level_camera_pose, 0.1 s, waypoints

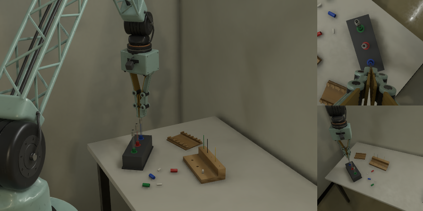R -85 730 1718, -1 100 -1, -81 0 58, 0. Base. Camera 895, -1 38 92, 100 3 0
R479682679499600499419500558000 B500500500

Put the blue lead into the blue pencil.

R479682679499600499419500558008 B500501500
